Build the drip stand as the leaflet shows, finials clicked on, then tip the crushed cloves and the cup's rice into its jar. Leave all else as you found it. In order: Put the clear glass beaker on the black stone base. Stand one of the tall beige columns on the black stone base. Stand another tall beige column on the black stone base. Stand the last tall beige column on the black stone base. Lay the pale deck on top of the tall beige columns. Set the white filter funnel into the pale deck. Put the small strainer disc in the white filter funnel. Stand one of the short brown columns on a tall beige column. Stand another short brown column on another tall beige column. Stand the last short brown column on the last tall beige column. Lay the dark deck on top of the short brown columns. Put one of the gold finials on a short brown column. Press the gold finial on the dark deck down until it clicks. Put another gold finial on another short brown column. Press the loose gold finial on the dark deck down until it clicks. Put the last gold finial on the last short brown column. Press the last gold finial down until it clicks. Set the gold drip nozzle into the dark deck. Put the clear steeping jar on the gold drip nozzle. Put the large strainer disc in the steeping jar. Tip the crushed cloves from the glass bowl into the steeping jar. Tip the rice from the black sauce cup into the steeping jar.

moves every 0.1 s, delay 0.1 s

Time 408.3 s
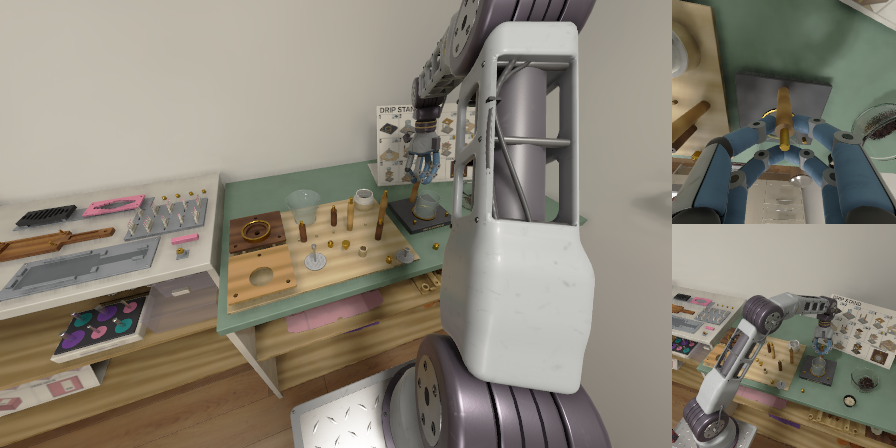C542 R570598411512597478588500547013t518486646i518516646m482505642r482495642e551501338 E482543

hold
Rt500500499i500500499m500500499r500500499
Rt500499499i500500499m500501499r500499499
Rt500495499i500504499m500505500r500495500
Rt500490500i500509500m500513502r500487502
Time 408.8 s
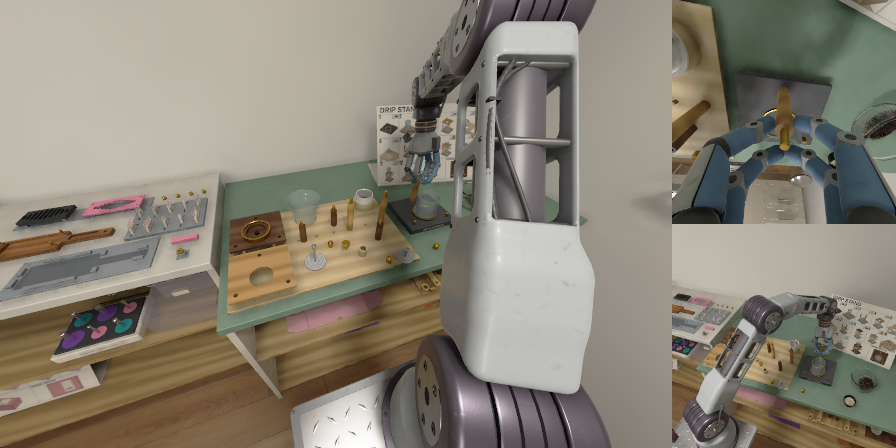C542 R570597411512597478588500547019t518483646i518518646m482508643r482492642e551501338 E482543

R500499500t500497501i500503501m500509503r500491503
R500494500t500497501i500504501m500510503r500490503
R500487500t500497500i500504500m500509502r500491502
R496476498t500496500i500503500m500508501
R490466494r500494501
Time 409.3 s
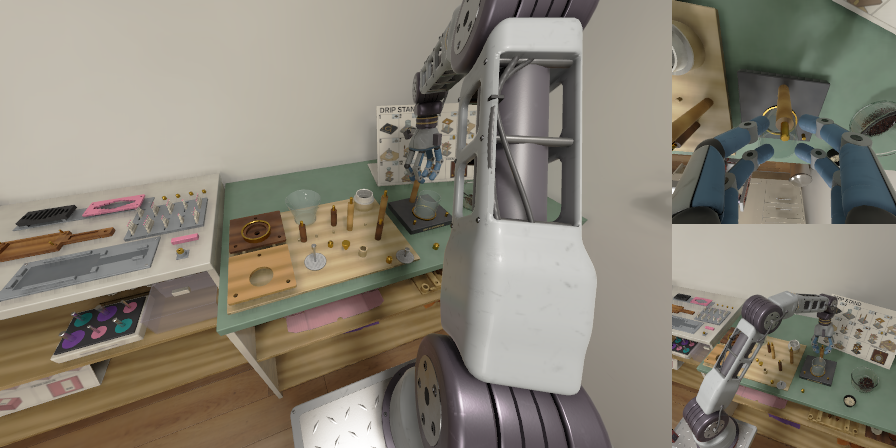C542 R570594410512597478588500547033t518476646i518525646m482522646r482478646e550500337 E482543

R478466487
R465475480
R456486475499500500500
R454492473
R453496473
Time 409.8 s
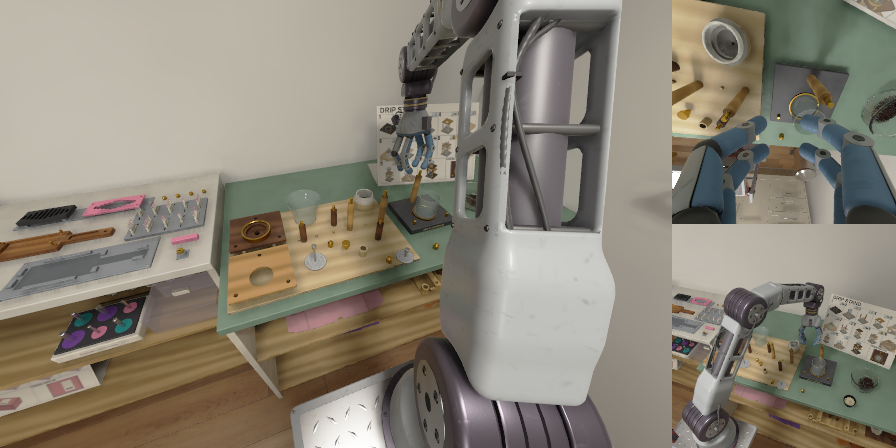C542 R554581401512597478588500547036t518474646i518526646m482525646r482474646e544490327 E482543

R453496472
R453497472
R453497473
R453497474
R455496474
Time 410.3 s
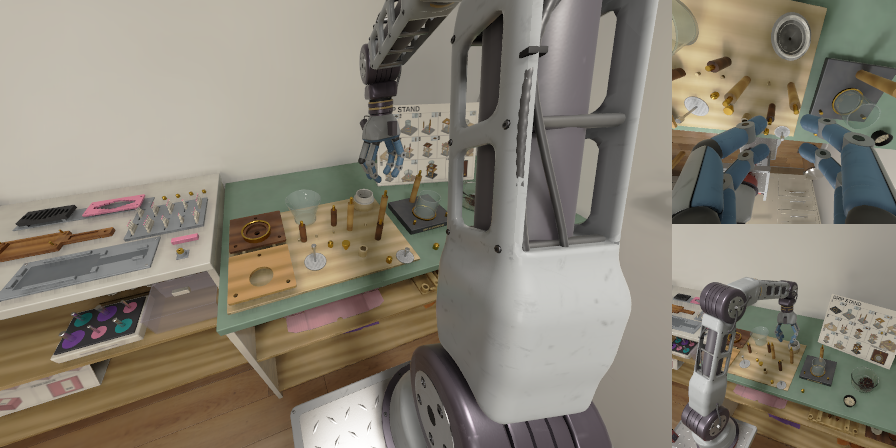C542 R529579386512597477588500547036t518474646i518526646m482525646r482474646e534483315 E482543

R461498477
R468501482
R480508489
R491514495
R497514498
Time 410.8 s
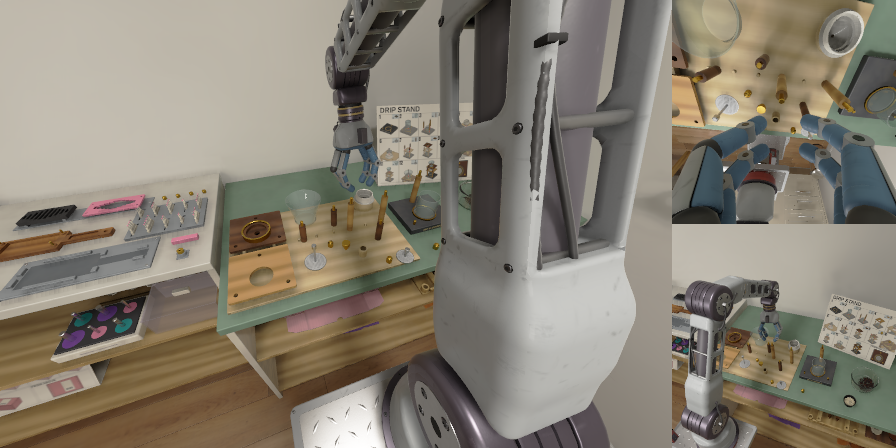C542 R513580377512597477588500547036t518474646i518526646m482525646r482474646e527479308 E482543

R499510499
R500506500
hold
hold
hold
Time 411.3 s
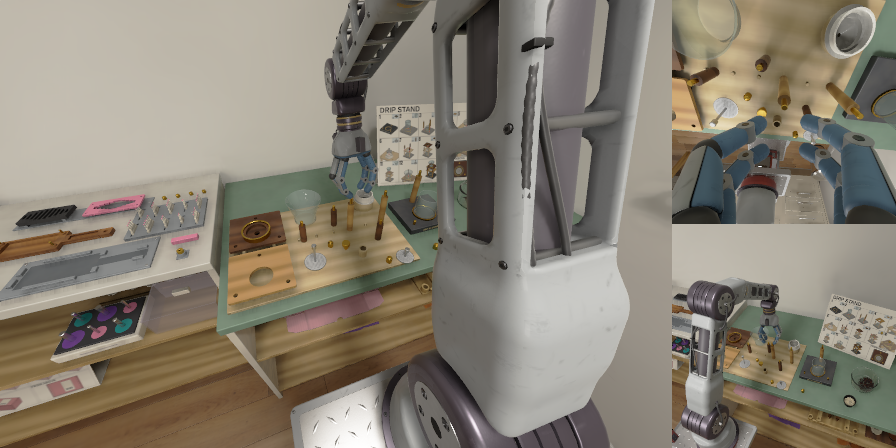C542 R512584376512597477588500547036t518474646i518526646m482525646r482474646e527480310 E482543

R500506501
R501513501
R501523501
R500529501
R500530501
R500524500
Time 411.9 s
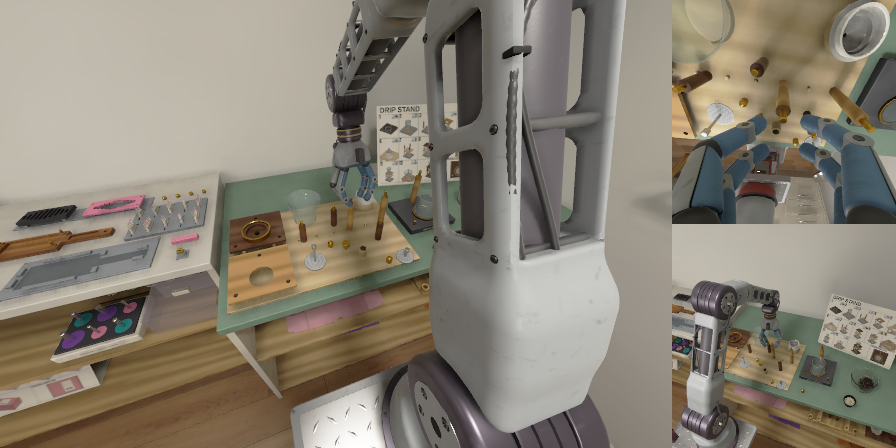C542 R512593377512597477588500547036t518474646i518526646m482525646r482474646e526483314 E482543

R500515500500500501500
R500507500
R500502500
hold
hold
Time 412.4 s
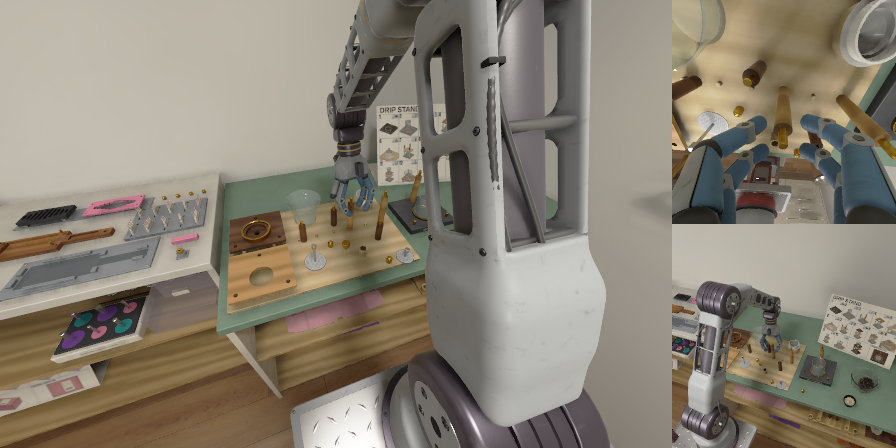C542 R512600377511597477588501547036t518474646i518526646m482525646r482474646e525485317 E482543

hold
R500501500t500503500i500497500m500497500r500503500
Rt500506500i500494500m500494500r500507500
Rt500509500i500490500m500491500r500510500
Rt500511500i500489500m500489500r500512500
Rm500492500r500507500
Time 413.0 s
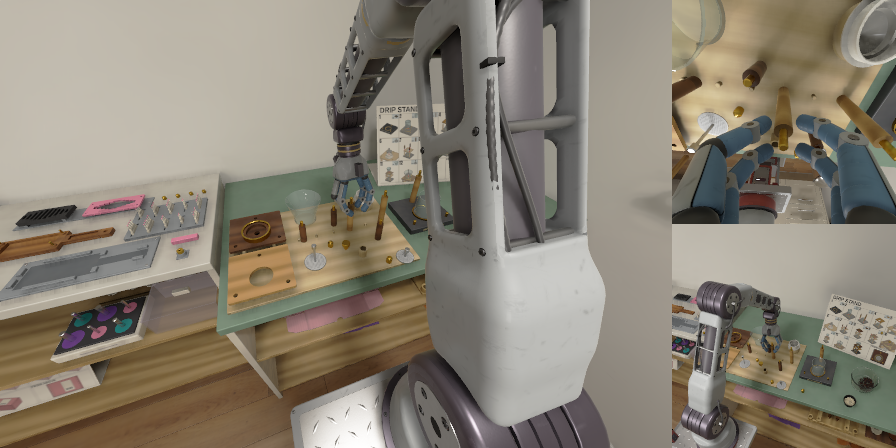C542 R512600377511597477588501547023t518481646i518520646m482519646r482481647e525485317 E482543

Rt500505498i500492497m500492497r500509497
Rt500512494i500481491m500483492r500517491
Rt500520490i500470484m500474486r500527485
Rt500521490m500477488
R500494500t500522490i500470485m500480489r500520489
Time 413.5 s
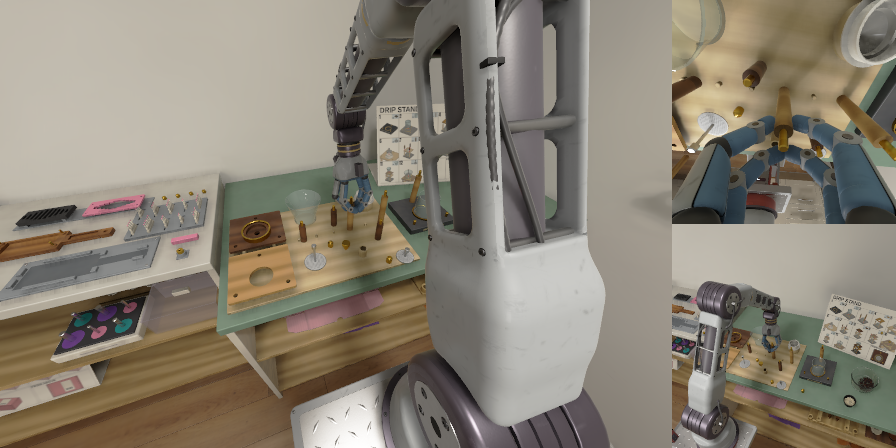C542 R512600377511597477588501547013t518485646i518515646m482506642r482495642e525485317 E482543

R500487500i500470484
R501477500
R503469500i500469484r500520489
R508460500
R515455501
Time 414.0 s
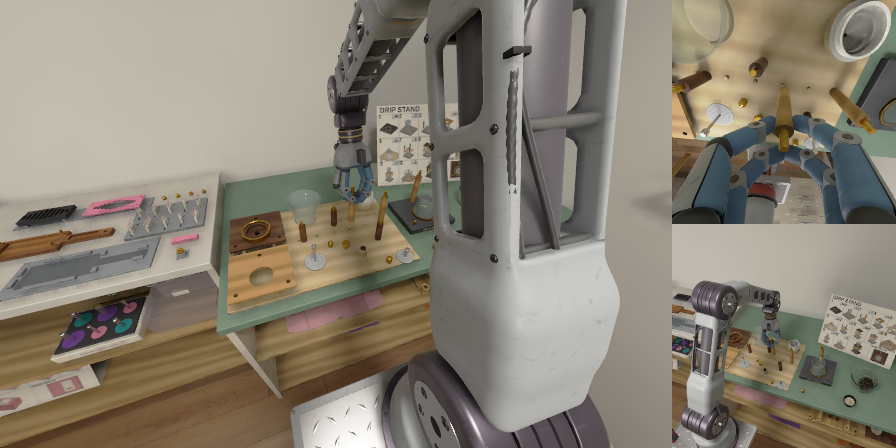C542 R513589377511597477588501547013t518486646i518515646m482505642r482495642e526482313 E482543

R526456502
R535461502
R542470502
R547477502
R551484502
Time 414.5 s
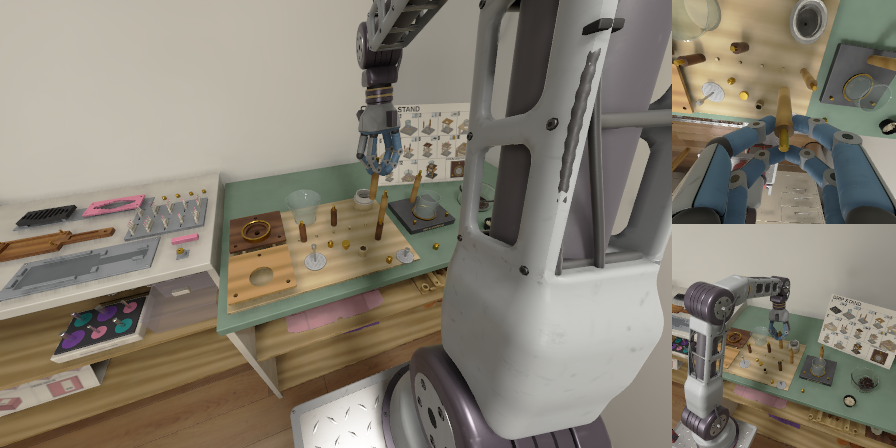C542 R530569378511597477588501547013t518486646i518515646m482506642r482495642e534477305 E482543

R552487503500500499500
R552493503
R551501503
R543516502
R533530501
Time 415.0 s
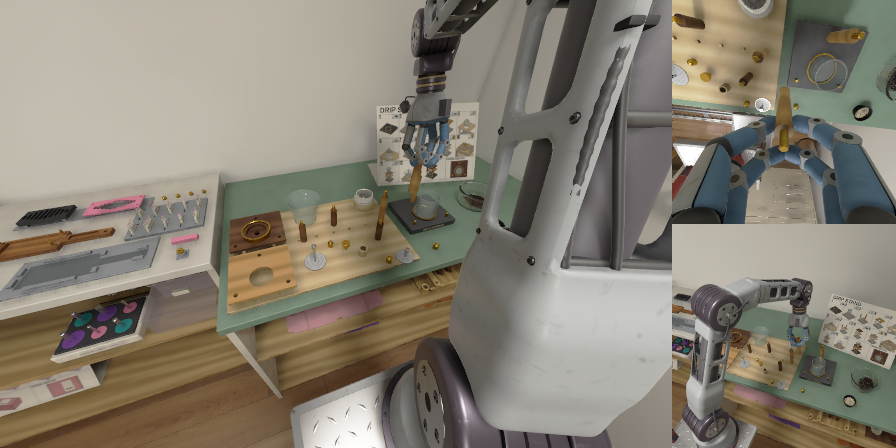C542 R557566380511597477588501547013t518486646i518515646m482506642r482495642e542477304 E482543

R519535501
R509533501
R502527500
R500520500
R499513500
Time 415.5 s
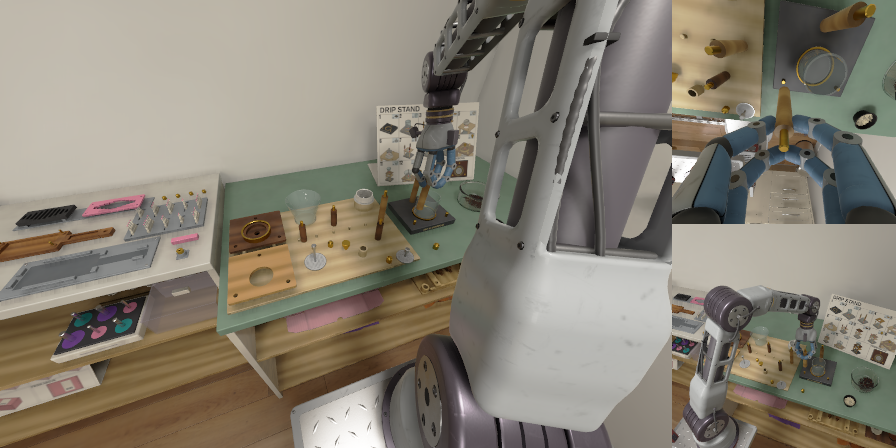C542 R564581380511597477588501547013t518486646i518515646m482506642r482495642e546480310 E482543

R500509500
R500505500
R500503500
hold
hold
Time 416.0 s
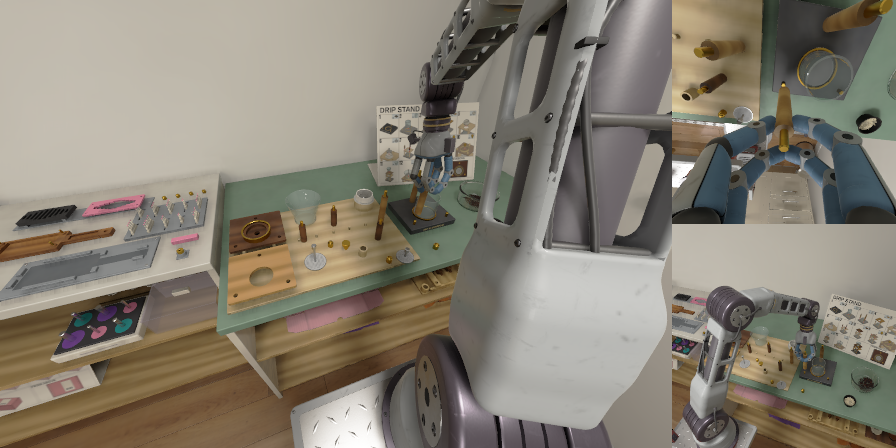C542 R564586380511597477588501547013t518486646i518515646m482506642r482495642e547481312 E482543

hold
R500506500
R499512501499500501500
R499517501
R500518501
R500516500
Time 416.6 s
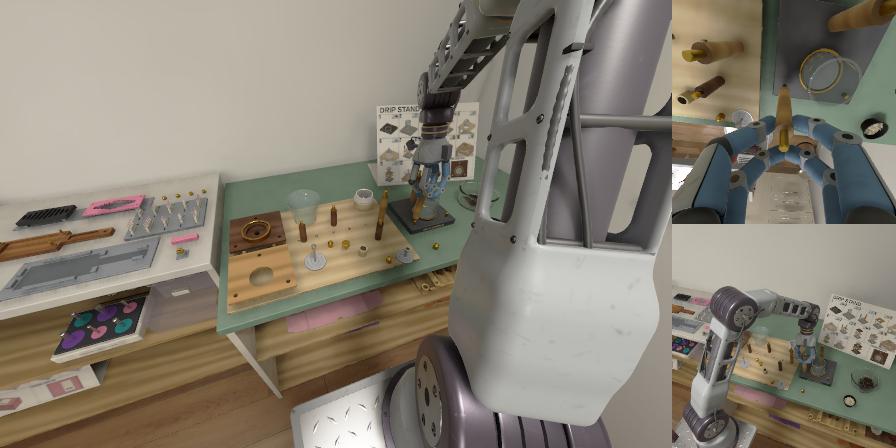C542 R564591380511597476588502547013t518486646i518515646m482506642r482495642e547482314 E482543

R500513500
R500511500
R500509500
R500505500
hold
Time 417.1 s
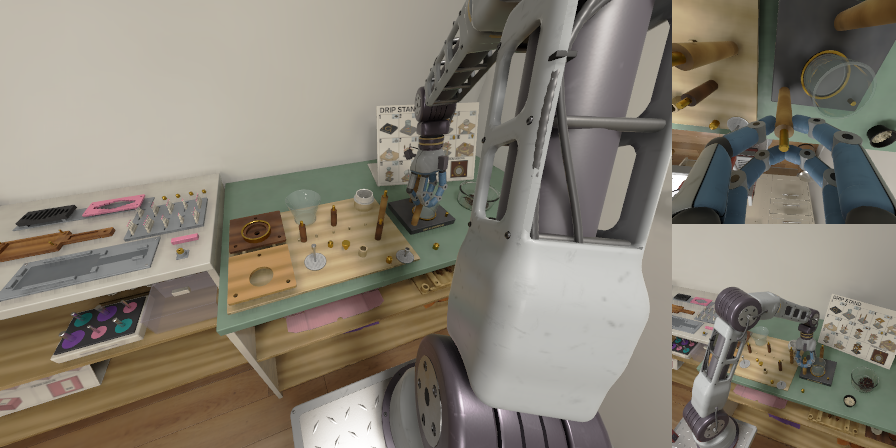C542 R564597380511597476588502547013t518486646i518515646m482506642r482495642e547484317 E482543

hold
Rt500516492i500476489m500485492r500515492
R500499500t500506498i500492497m500495498r500505498
Rt500499500i500500501m500500501r500500501
Ri500501500m500501500r500499500
Rt500499500
Ri500500499m500500499r500499499
Rt500498499i500502499m500502499r500498499
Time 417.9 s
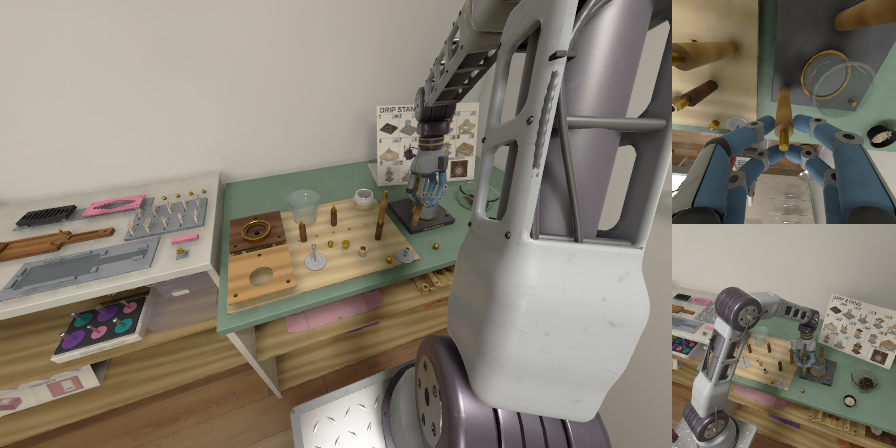C542 R564597380511597476588502547018t518484646i518517646m482508643r482493643e547484317 E482543

Rt500493500i500507500m500510502r500490502
R500497500t500497500i500503500m500506502r500493502
R500492500t500495501i500505501m500510503r500490503
R498483500t500495501i500505501m500510502r500489502
R495472501t500495500m500510501r500490501
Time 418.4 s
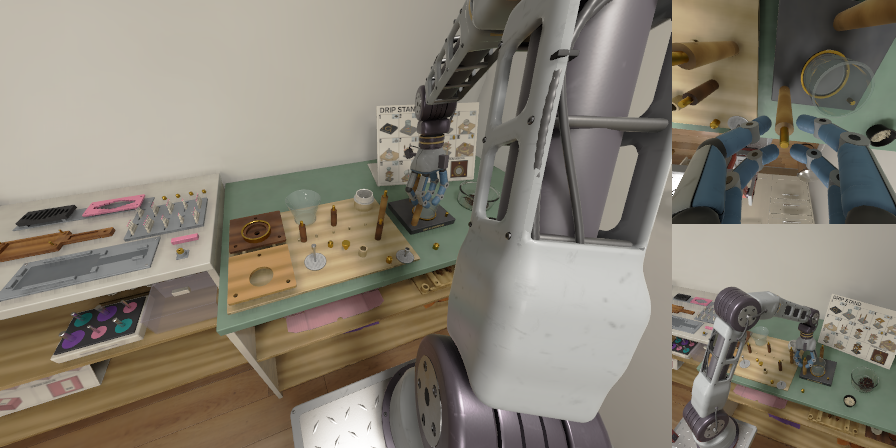C542 R564596380511597476588502547027t518479646i518522646m482514644r482486644e547484317 E482543

R487466503t500497500i500503500m500508501r500492501
R473467506i500501500
R462474508
R457483509
R459492509500500500500
